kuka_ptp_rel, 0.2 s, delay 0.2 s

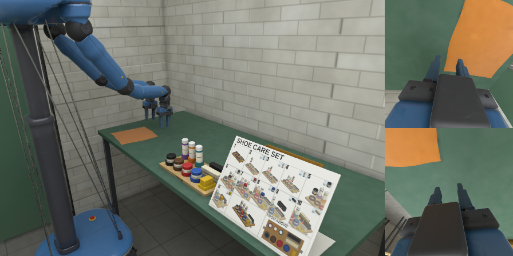R joints -15 30 51 1 -86 -73, 566 -84 89, -9 0 -100, 99 -4 -9, 40. L joints -11 31 50 1 -86 -82, 576 118 91, -9 0 -100, -100 4 9, 40. Torso joints 828. Base. Camera -338 -1568 680, 57 75 -33, 79 -61 -3

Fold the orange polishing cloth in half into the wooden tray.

R: PTP_REL {A1 -3.70, A2 -4.96, A3 6.73, A4 -0.09, A5 -0.77, A6 5.13}
R: GRIP(47.9)
L: PTP_REL {A1 1.94, A2 -6.43, A3 8.73, A4 -0.29, A5 -1.29, A6 -2.99}
L: GRIP(49.0)
